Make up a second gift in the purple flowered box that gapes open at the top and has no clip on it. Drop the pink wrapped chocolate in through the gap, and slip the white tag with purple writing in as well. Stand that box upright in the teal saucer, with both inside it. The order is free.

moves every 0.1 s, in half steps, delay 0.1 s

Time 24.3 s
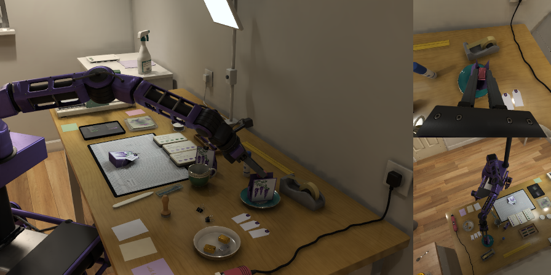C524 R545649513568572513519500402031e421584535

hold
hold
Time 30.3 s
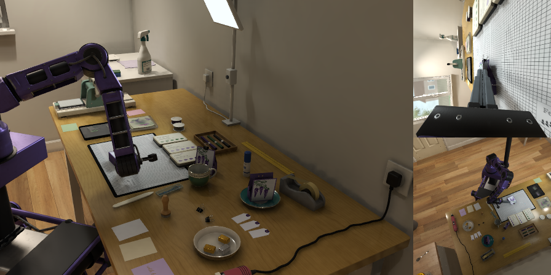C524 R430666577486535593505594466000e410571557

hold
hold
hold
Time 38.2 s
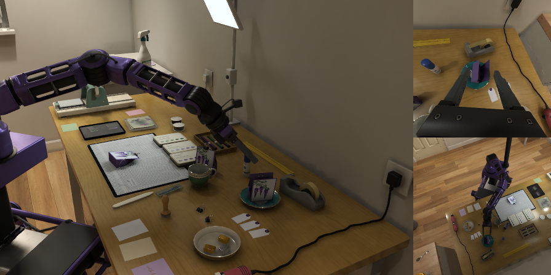C524 R535633516568573500514486402059e413571552

R476452501e480462514
R484468500e487476509
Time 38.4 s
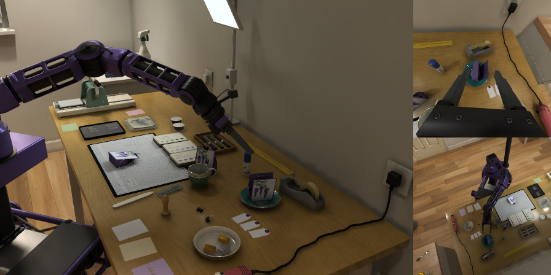C524 R533627517568573500515486402059e411567554

R492484499
hold
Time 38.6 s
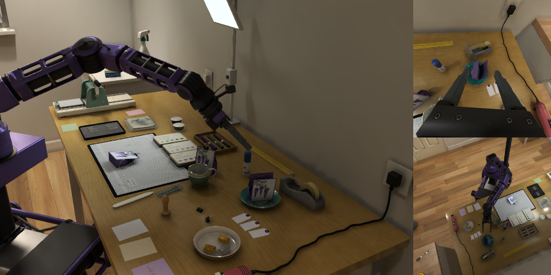C524 R532625516568573500515486402059e410566554

hold
hold
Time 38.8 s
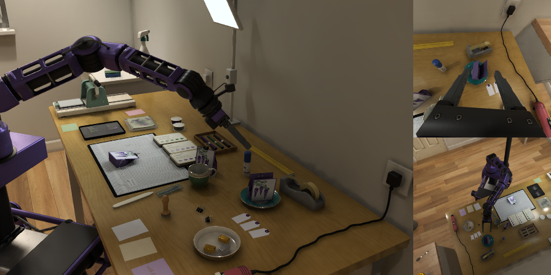C524 R531625517568573500515486402059e410565554

hold
hold
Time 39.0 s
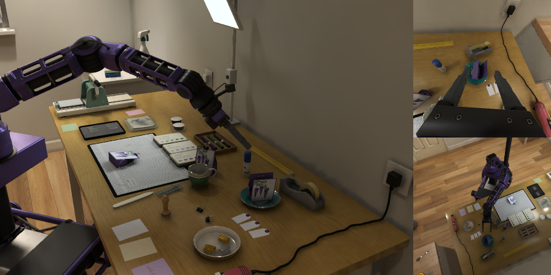C524 R532625516568573500515486402059e410565554

hold
hold
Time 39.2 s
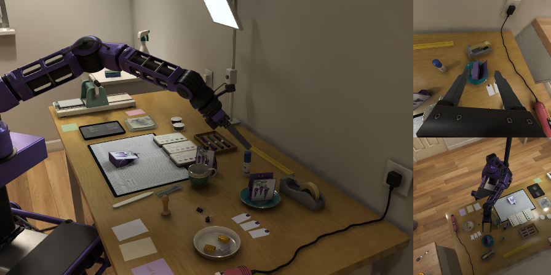C524 R532625516568573500515486402059e410565554

hold
hold
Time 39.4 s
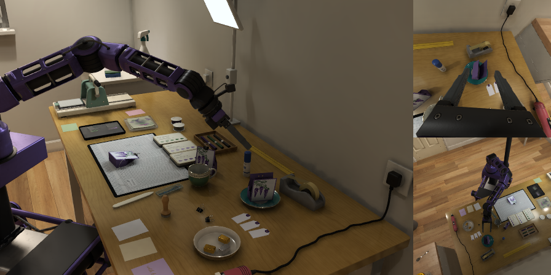C524 R532625516568573500515486402059e410565554

done
